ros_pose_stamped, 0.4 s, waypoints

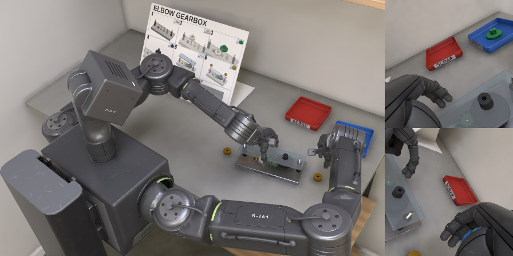R 535 -322 943, 0 1 -100, 77 64 1, 27, tips 12 19 105, 20 59 105, 5 59 105, -8 34 55, -18 33 50. L 494 -167 909, 5 -22 -97, -97 -26 0, 67, tips 13 1 105, 20 -78 105, 5 -79 105, -8 -34 55, -18 -33 50. Base. Camera -303 -671 1909, 51 52 -69, 66 -75 -8
right_pose: {position: {x: 0.5352, y: -0.3221, z: 0.9427}, orientation: {x: -0.423, y: -0.906, z: -0.003, w: 0.001}}
right_gripper: {position: 0.0271}
right_thumb: {thumb_x: 0.0123, thumb_y: 0.0193, thumb_z: 0.1046}
right_index: {index_x: 0.0199, index_y: 0.0588, index_z: 0.1052}
right_middle: {middle_x: 0.0052, middle_y: 0.0593, middle_z: 0.1053}
right_ring: {ring_x: -0.0081, ring_y: 0.0341, ring_z: 0.0555}
right_little: {little_x: -0.0182, little_y: 0.0329, little_z: 0.0503}
left_pose: {position: {x: 0.4938, y: -0.1669, z: 0.9087}, orientation: {x: 0.788, y: -0.604, z: 0.090, w: 0.072}}
left_gripper: {position: 0.0667}
left_thumb: {thumb_x: 0.0126, thumb_y: 0.0007, thumb_z: 0.1046}
left_index: {index_x: 0.0197, index_y: -0.0785, index_z: 0.1053}
left_middle: {middle_x: 0.0054, middle_y: -0.0788, middle_z: 0.1053}
left_ring: {ring_x: -0.0083, ring_y: -0.0342, ring_z: 0.0552}
left_little: {little_x: -0.0180, little_y: -0.0330, little_z: 0.0501}
base: {forward: 0.0000, left: 0.0000, turn_left: 0.000}

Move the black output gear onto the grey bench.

right_pose: {position: {x: 0.5350, y: -0.3222, z: 0.9425}, orientation: {x: -0.423, y: -0.906, z: -0.003, w: 0.001}}
right_gripper: {position: 0.0275}
right_thumb: {thumb_x: 0.0123, thumb_y: 0.0191, thumb_z: 0.1046}
right_index: {index_x: 0.0199, index_y: 0.0591, index_z: 0.1058}
right_middle: {middle_x: 0.0051, middle_y: 0.0594, middle_z: 0.1054}
right_little: {little_x: -0.0177, little_y: 0.0331, little_z: 0.0498}
left_pose: {position: {x: 0.4934, y: -0.1666, z: 0.8944}, orientation: {x: 0.788, y: -0.604, z: 0.091, w: 0.071}}
left_gripper: {position: 0.0518}
left_thumb: {thumb_x: 0.0127, thumb_y: -0.0066, thumb_z: 0.1046}
left_index: {index_x: 0.0197, index_y: -0.0700, index_z: 0.1053}
left_middle: {middle_x: 0.0053, middle_y: -0.0703, middle_z: 0.1053}
left_ring: {ring_x: -0.0083, ring_y: -0.0341, ring_z: 0.0545}
left_little: {little_x: -0.0181, little_y: -0.0330, little_z: 0.0496}
base: {forward: 0.0001, left: 0.0000, turn_left: 0.000}
